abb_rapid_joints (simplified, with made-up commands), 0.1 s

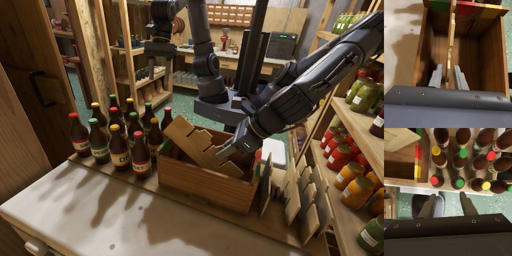R joints 15 -7 10 115 -17 54 -10, 381 -289 289, 29 5 -95, 17 -98 0, 49. L joints 7 50 25 81 -5 50 -77, 549 13 157, -1 -58 -81, -100 0 1, 22. Torso joints 582. Base. Camera 979 64 500, -80 -28 -53, -36 93 5
T_ROB_R: MoveAbsJ [14.6,-7.4,9.7,114.9,-16.6,54.5,-10.4], v10, fine, tool0;
T_ROB_R: g_MoveTo 49.3;
T_ROB_L: MoveAbsJ [6.7,50.3,25.2,80.7,-4.8,49.5,-77.2], v10, fine, tool0;
T_ROB_L: g_MoveTo 22.1;
Set_torso [581.5];
Set_base [0.0,0.0,0.0];

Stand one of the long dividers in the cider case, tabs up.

T_ROB_L: g_MoveTo 3.3;
Set_base [0.0,0.1,0.0];
